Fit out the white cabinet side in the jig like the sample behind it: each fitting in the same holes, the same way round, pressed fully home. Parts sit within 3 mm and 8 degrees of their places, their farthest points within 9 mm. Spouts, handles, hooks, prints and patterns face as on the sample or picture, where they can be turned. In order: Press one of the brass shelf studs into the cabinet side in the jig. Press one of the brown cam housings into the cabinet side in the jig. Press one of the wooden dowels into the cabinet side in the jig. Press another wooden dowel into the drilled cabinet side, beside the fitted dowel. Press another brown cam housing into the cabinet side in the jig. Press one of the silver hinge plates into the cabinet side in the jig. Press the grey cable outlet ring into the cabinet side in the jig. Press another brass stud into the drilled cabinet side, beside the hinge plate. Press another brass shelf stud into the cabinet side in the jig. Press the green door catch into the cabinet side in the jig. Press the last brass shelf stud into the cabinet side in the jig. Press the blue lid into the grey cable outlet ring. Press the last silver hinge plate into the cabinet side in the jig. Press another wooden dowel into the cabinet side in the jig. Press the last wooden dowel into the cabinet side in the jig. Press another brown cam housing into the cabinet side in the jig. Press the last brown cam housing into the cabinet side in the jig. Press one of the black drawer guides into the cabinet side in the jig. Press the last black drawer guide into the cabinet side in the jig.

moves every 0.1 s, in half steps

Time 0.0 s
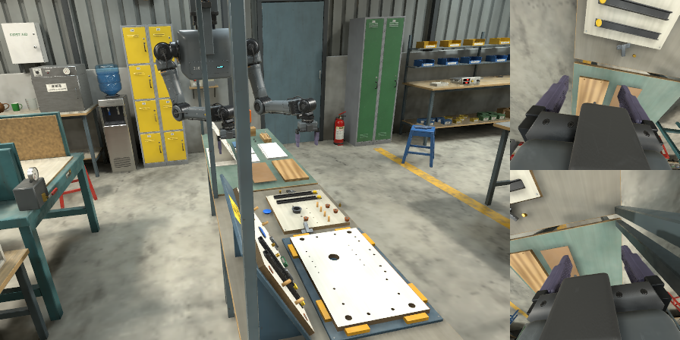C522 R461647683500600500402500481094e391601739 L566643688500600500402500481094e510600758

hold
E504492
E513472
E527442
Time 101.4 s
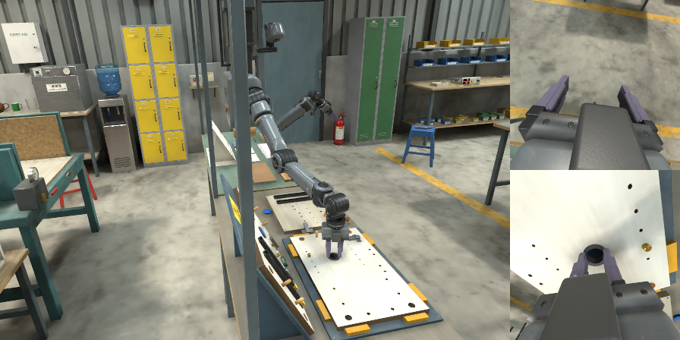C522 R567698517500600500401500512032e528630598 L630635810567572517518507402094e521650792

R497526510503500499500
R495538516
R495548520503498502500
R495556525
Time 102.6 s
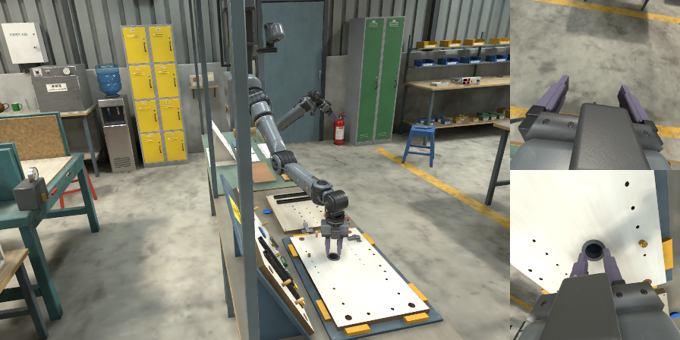C522 R566693518501600499401501510032e527633600 L630635811567572517518507402094e522650792

R490470506486474485500
R484488516484470484500
R481492521484470484500
R481492521484470488500
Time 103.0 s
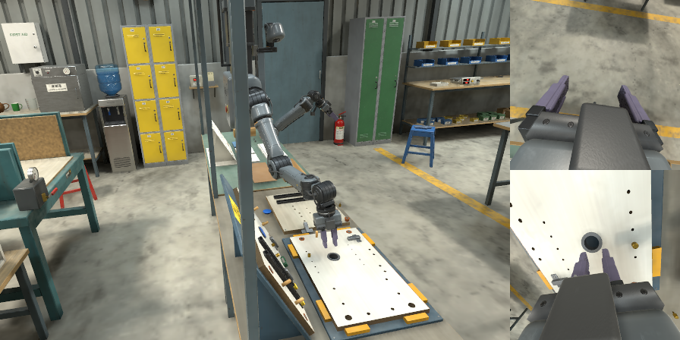C522 R563688520514598490402513488028e524643610 L630635811567572517518507402094e521650792

R478492522483470490500
R474494524484468492500
R474496529484468492500
R472496532484468495500
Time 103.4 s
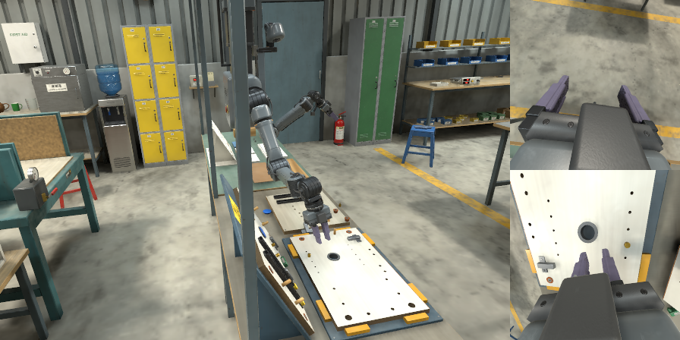C522 R558686526525595481409516463028e524650622 L630635810567572517518507402094e521650792

R470498535485466498500
R466498538486466501500
R463500539486466501500
R461502542486466503500
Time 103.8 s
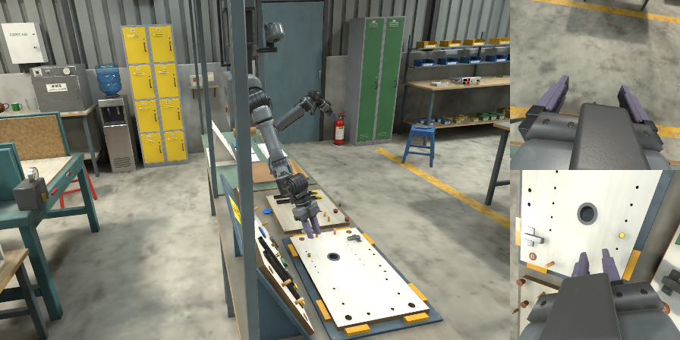C522 R550685534531592477422511439028e528653633 L630635810567572517518507402094e521650792

R461504546487466506500e528500535
R457506549489466510500
R454508550491466511500
R452508553493466512500
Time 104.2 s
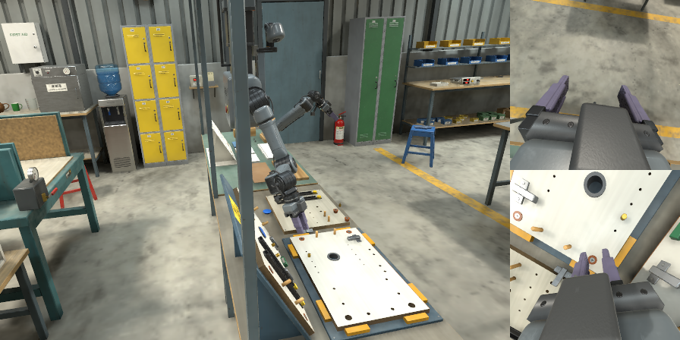C522 R540686545531592477440500420028e534653640 L630635810567572517518507402094e521650792

R451510555495466513500
R451510555496466514500
R450512556498466515500
R449514558500468516500
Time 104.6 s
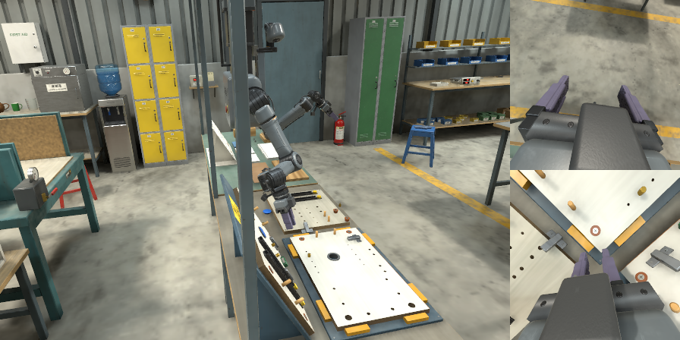C522 R531688555527594480460493409028e540651646 L630635810567572517518507402094e521650792

R446514559500468519500
R445514561502468520500e490510536
R445516561505468519500e475516546
R445518561508468519500e466518549
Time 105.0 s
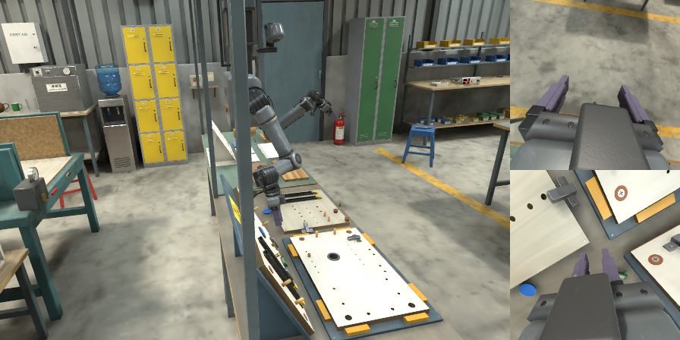C522 R519691569518597487485489402028e539652654 L630635810567572517518507402094e521650792

R446518559508468519500e460520551
R446518559509470520500e459518550
R449516558510472518500e465512542
R458512547508476514500
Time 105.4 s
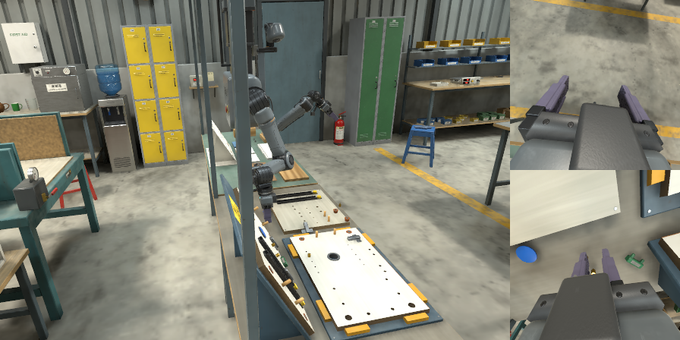C522 R506696584505600497513496401028e531655664 L630635810567572517518507402094e522650792

R472510532506484510500
R486504515504492505500
hold
hold
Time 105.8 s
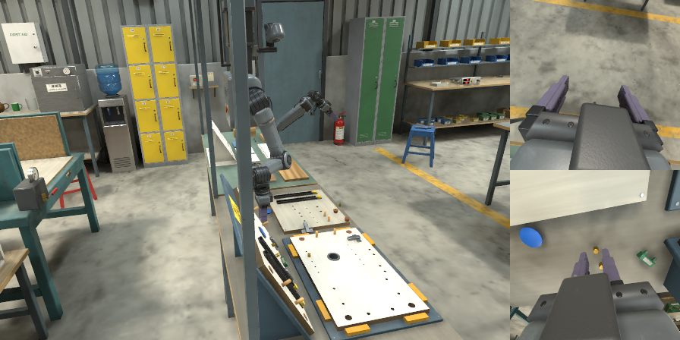C522 R502697588500600500521500402028e529656667 L630635810567572517518507402094e522650792

hold
hold
R501514498499500502500
R502526497
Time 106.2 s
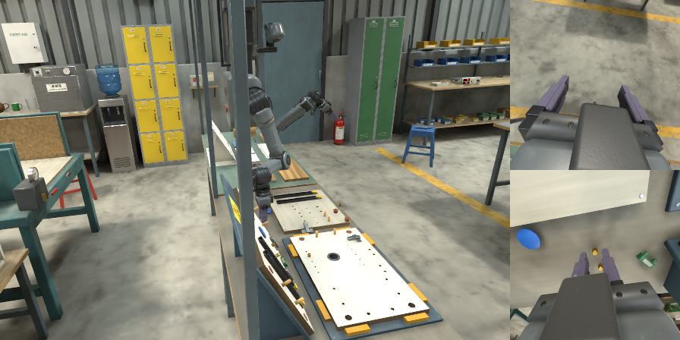C522 R502698588500600500521500402028e528656668 L630635810567572517518507402094e522650792

R500532500
R502528501
R502518501
hold
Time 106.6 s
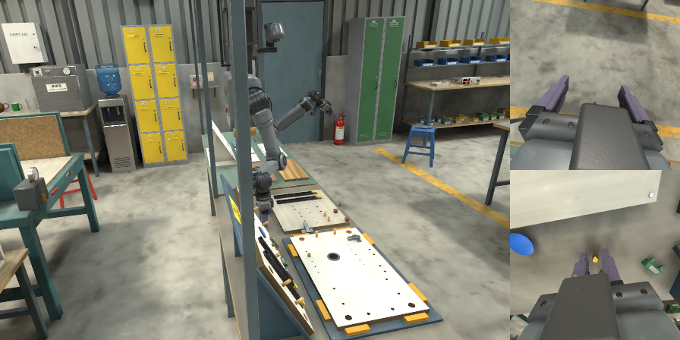C522 R502704588499600500521500402028e523657670 L630635810567572517518507402094e522650792

hold
R501498498500500500473
hold
R500500500
hold
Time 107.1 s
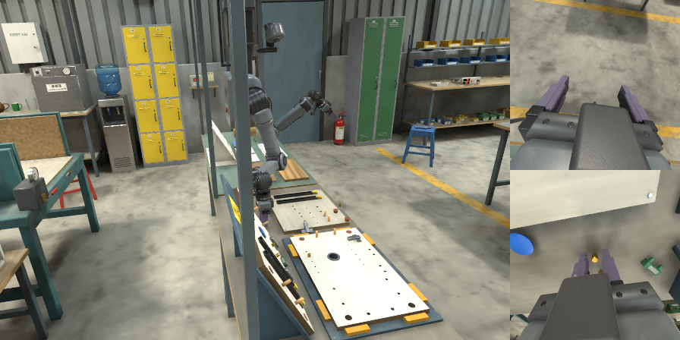C522 R502703587500600500521500402028e523657669 L630635810567572517518507402094e522650792

hold
hold
hold
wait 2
Re489502507
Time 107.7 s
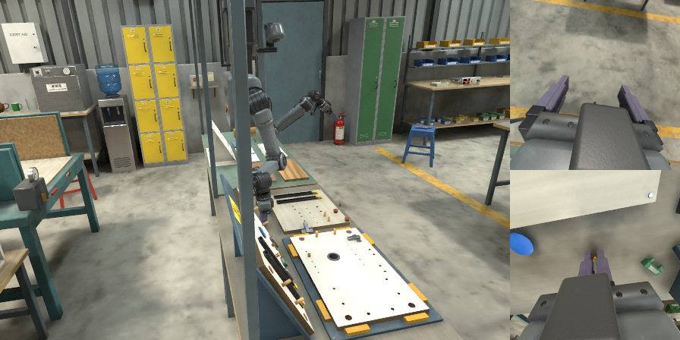C522 R502704588499600500521500402011e523657669 L630635810567572517518507402094e522650792

Re480504514
R500494500e481502512
R502476497e498500503
R513460487498504499500e511498490
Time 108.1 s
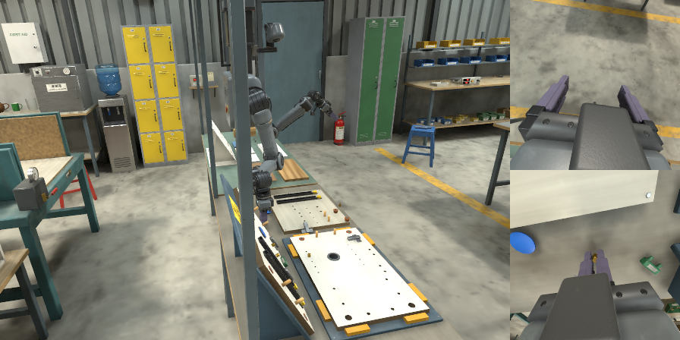C522 R502702588499600500521500402011e520658671 L630635810567572517518507402094e522650792

R539454463494510499500e511502474
R561456441489514498500
R573468429490516497500
R579478426491518495500
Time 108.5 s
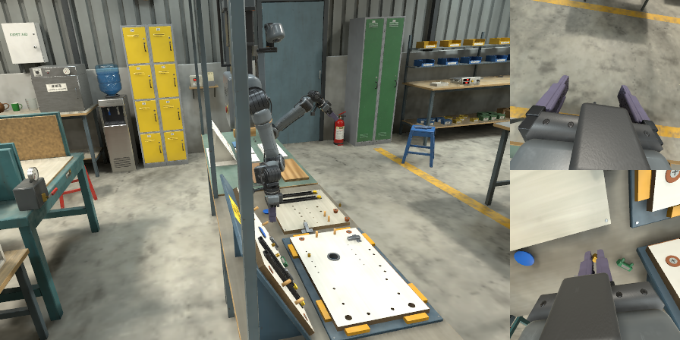C522 R512693578500600495513495401011e520659663 L630635810567572517518507402094e522650792

R581480427493520496500
R584482429493520496500
R585484432494520494500
R584484434496522495500
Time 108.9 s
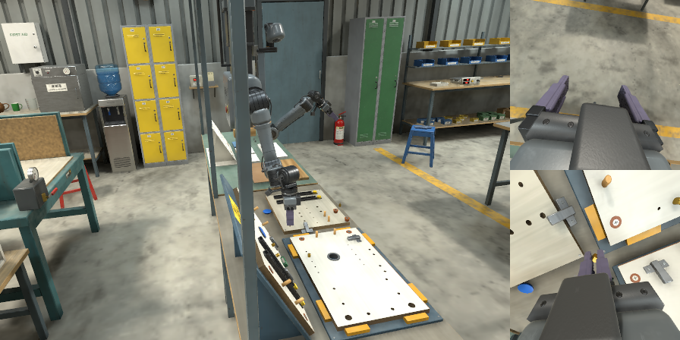C522 R532688560502599489496489401011e517659649 L630635810567572517518507402094e522650792

R588486434498524496500
R589488437500524496500
R590488439503524495500
R591488440505526496500
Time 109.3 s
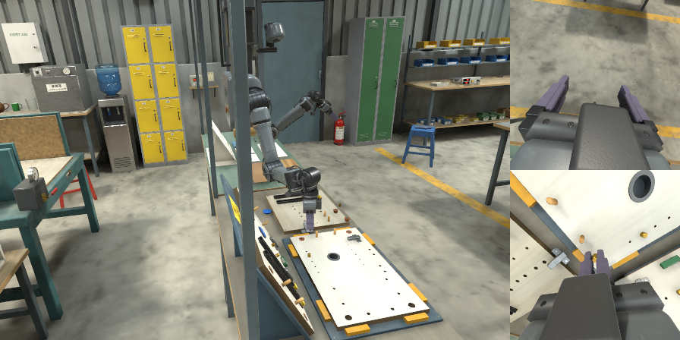C522 R549686548502599489480490403011e519655632 L630635810567572517518507402094e522650792

R593490441505526499500e520462419
R596492445505526499500e527454423
R596496448508528498500
R594500451508528498500
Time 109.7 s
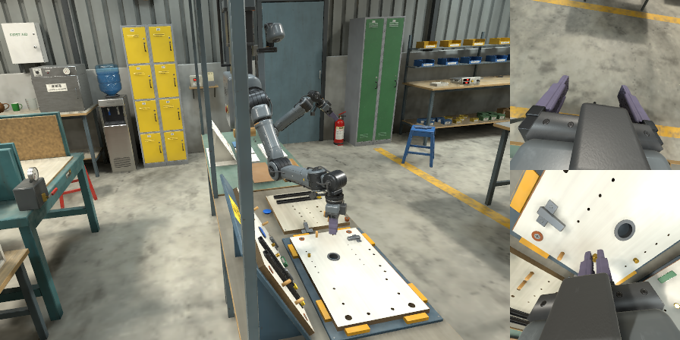C522 R570684536501600494460494409011e526645613 L630635810567572517518507402094e522650792

R587514456510526499500
R569530467507522500500
R538542483503512499500
R514542497
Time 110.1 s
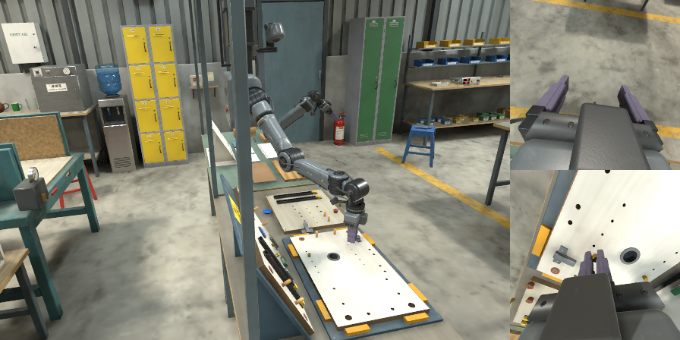C522 R587690527499600500444499417011e536630602 L630635810567572517518507402094e522650792

R502526504
hold
R503500499
hold
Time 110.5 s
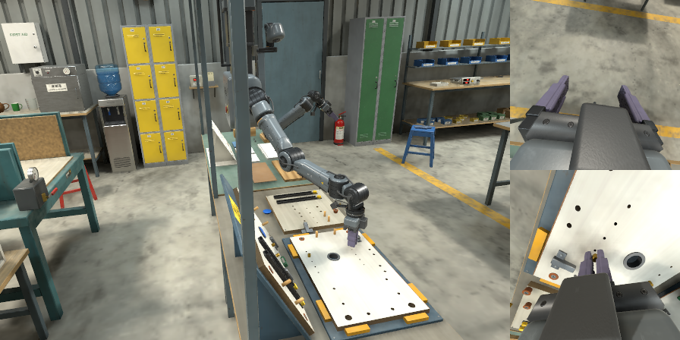C522 R587693527500600500444500417011e536630602 L630635810567572517518507402094e522650792

hold
R501506498
R504510498498500499500
R504510498
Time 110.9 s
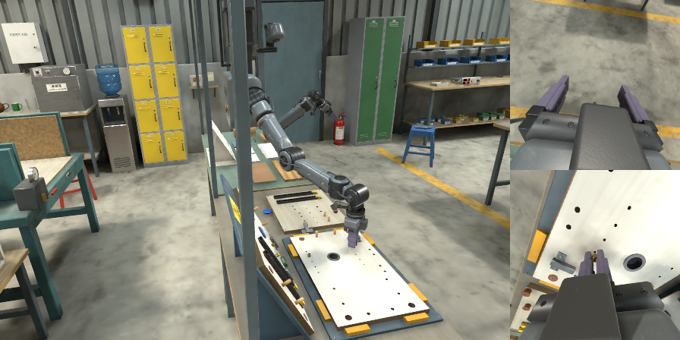C522 R587694527500600499444499417011e536630602 L630635810567572517518507402094e522650792

R500512500
R500510500
R500508500
R500508500
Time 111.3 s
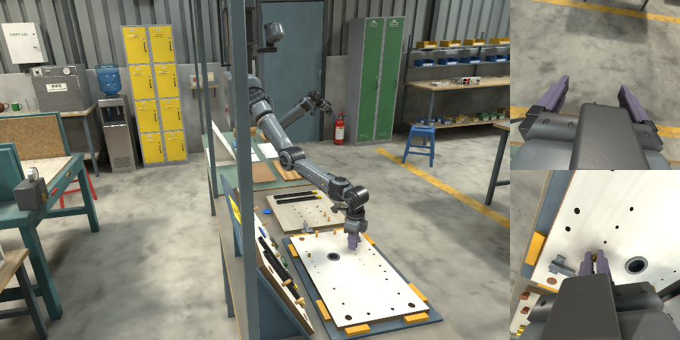C522 R587696527500600499444499417011e536629601 L630635810567572517518507402094e522650792

R500512500
R499520502500500500500
R500526504
R499524506
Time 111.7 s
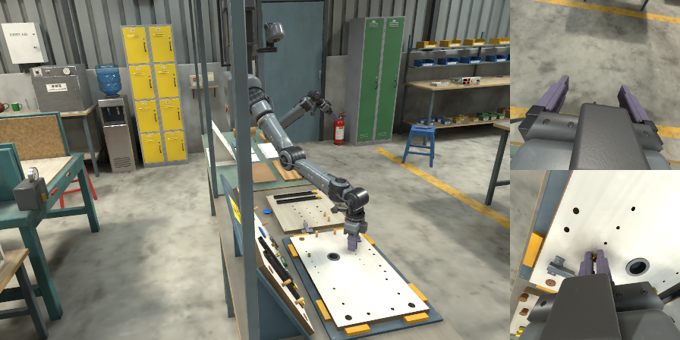C522 R587698527500600499444500417011e537629601 L630635810567572517518507402094e521650792

R498522508
R498522508502500501500
hold
hold
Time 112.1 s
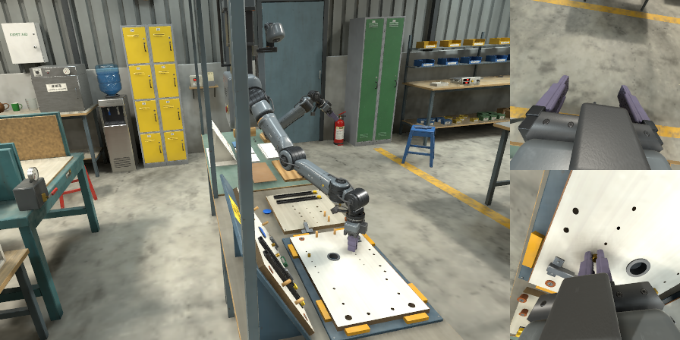C522 R587698527500600500444500417011e537629601 L630635810567572517518507402094e521650792

R499512502
R500504500498500499510
R501502498498500499509
hold
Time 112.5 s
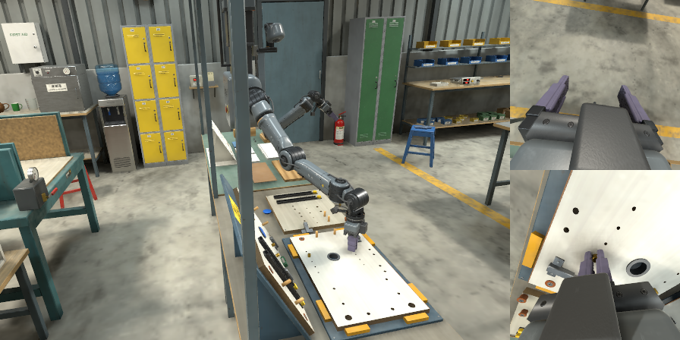C522 R587698527500600499444500417010e537629601 L630635810567572517518507402094e522650792

hold
hold
R500492500
R500484500
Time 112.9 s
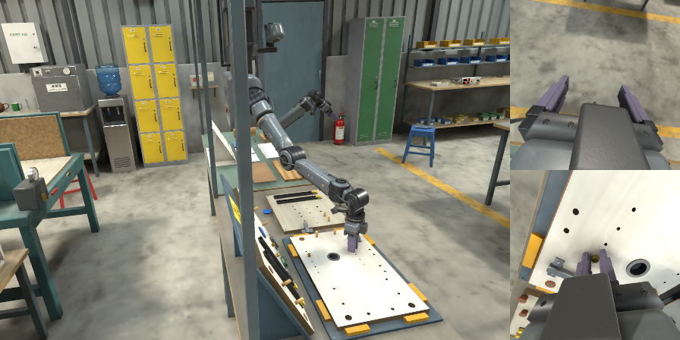C522 R587698527500600499444499417019e537628601 L630635810567572517518507402094e522650792

R500482500503500499500
R497484501
hold
R499498502
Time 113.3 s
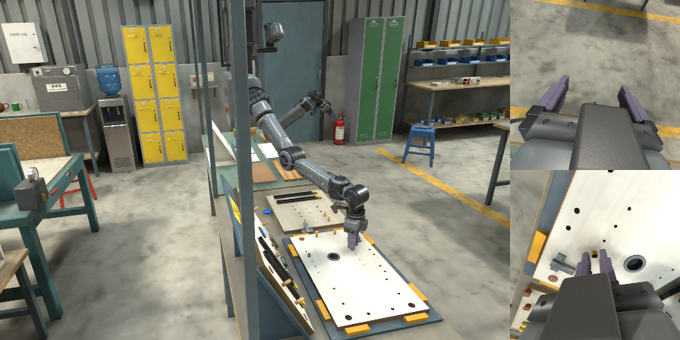C522 R587695527501600500444501417019e537629601 L630635810567572517518507402094e522650792

hold
R500500500500500500481
hold
hold
hold
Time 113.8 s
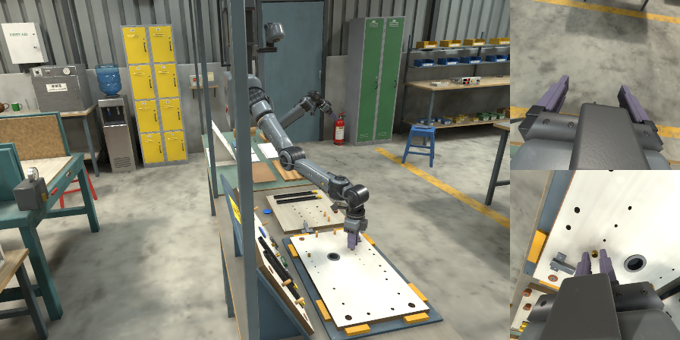C522 R587695527500600501444501417019e537629601 L630635810567572517518507402094e522650792

hold
hold
R501506503
R500514504
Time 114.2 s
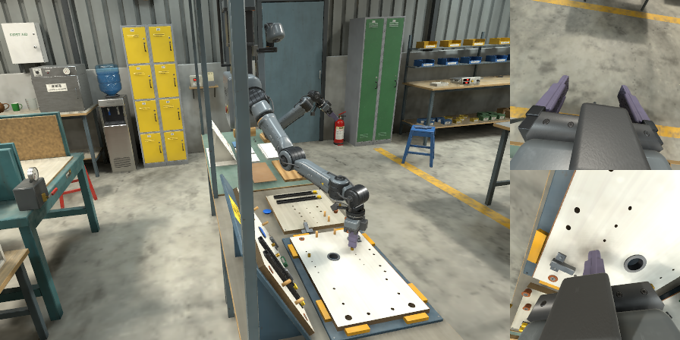C522 R587695527500600500444501417000e537629601 L630635810567572517518507402094e522650792

R498524508502498501500
R496528511503498502500
R492540516
R492550521502500504500
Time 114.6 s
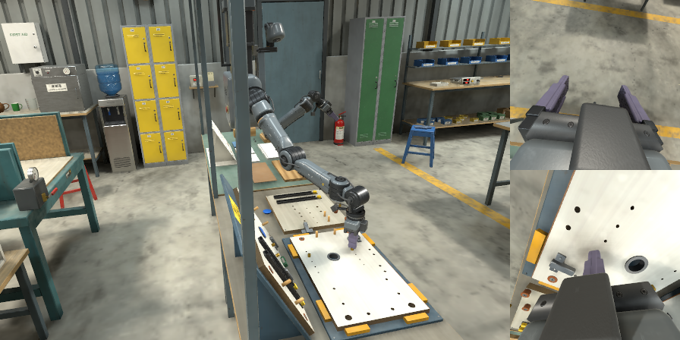C522 R587696527500600501444501417000e536629601 L631635810567572517518507402094e521650792

R491554523
R490556524
R496506507500500500510
R496506507500500500505
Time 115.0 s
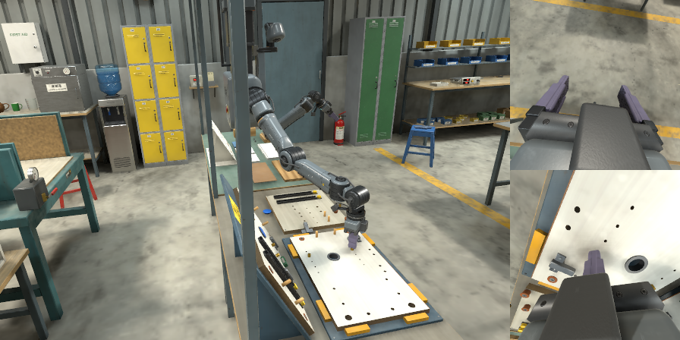C522 R587696527499600501444500417000e536629601 L631636810567572517518507402094e521650792

hold
hold
hold
R498486503
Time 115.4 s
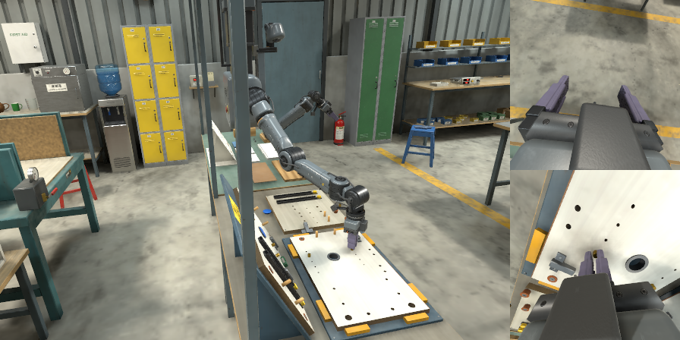C522 R587696528499600501444500417010e536629601 L630635810567572517518507402094e522650792

R497462505
R494434506500498500500
R484422511499494497527
R470446524495482492500
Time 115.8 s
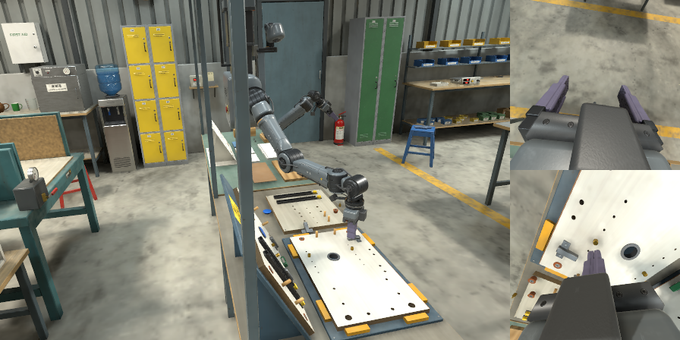C522 R586685529500600501445500416000e535633604 L630635810567572517518507402094e522650792

R455482536492472490500
R443504545491468492500
R437510546489466491500
R436510545488466493500
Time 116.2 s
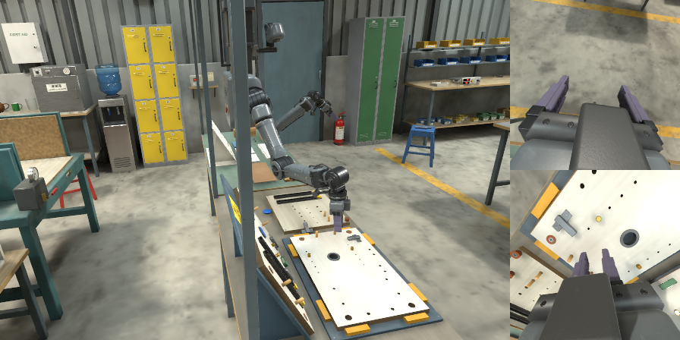C522 R574681538508599494467497406027e528647619 L630635810567572517518507402094e522650792

R436510545490466494500e469542575
R434512544490464497500
R431512545491464499500
R431512545491464499500
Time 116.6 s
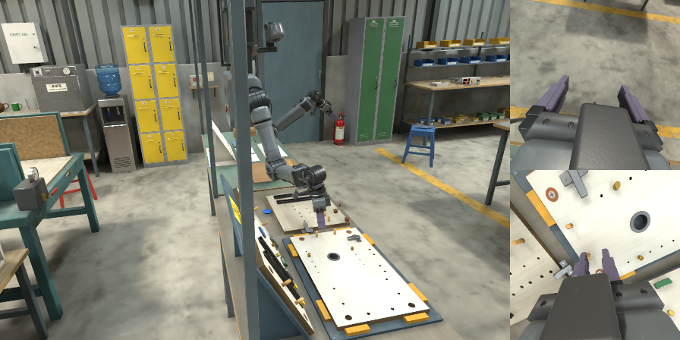C522 R559684548514598489493490401027e522655636 L630635810567572517518507402094e521650792

R434512544491464499500
R433514546492464502500
R429514544492464505500
R429514541494464506500
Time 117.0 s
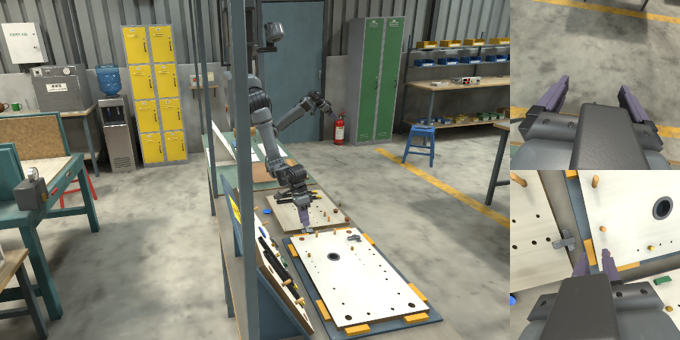C522 R543686558517598486521483404027e523658650 L630635810567572517518507402094e521650792

R430514540496464507500
R432514541496464507500
R429514541498464508500
R427516540498464511500
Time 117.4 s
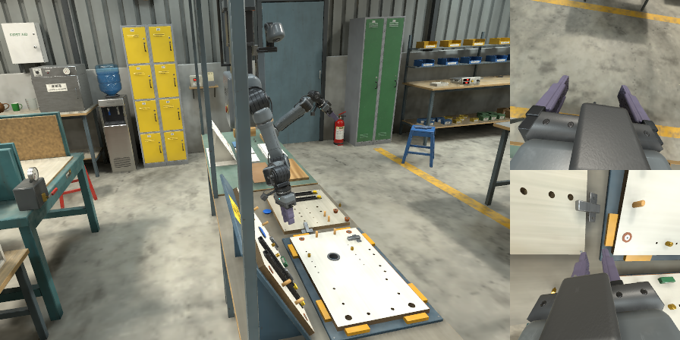C522 R530689566516598487544481412027e527657659 L630635810567572517518507402094e521650792

R427516536498464511500
R428516534501466510500
R430516535503466511500
R428516534503466514500
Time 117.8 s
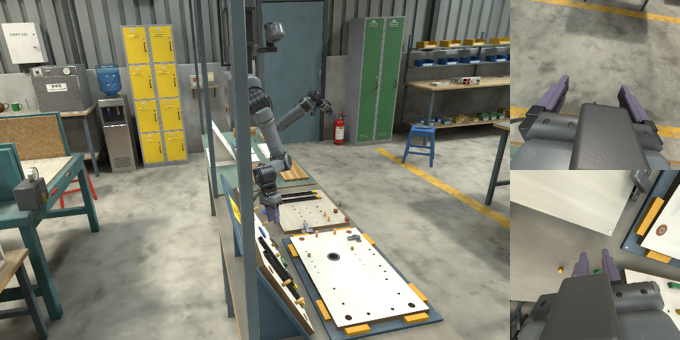C522 R514692574512599491567485427027e529656662 L630635810567572517518507402094e521650792

R428516534506464513500
R429516532506466513500
R434514528506468513500e488506497
R447512522507474511500
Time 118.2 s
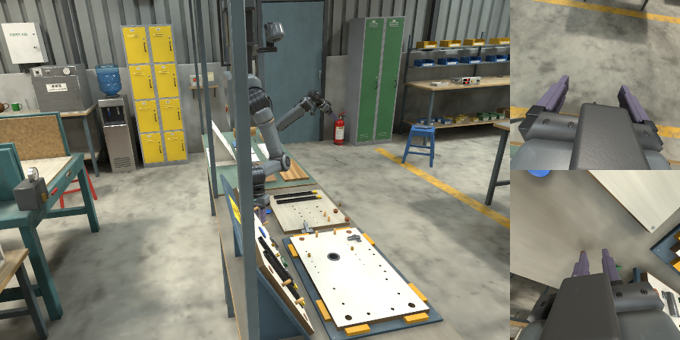C522 R498696582504600496585495447027e527657663 L630635810567572517518507402094e521650792

R464508513505484508500
R481504508502492504500
hold
hold
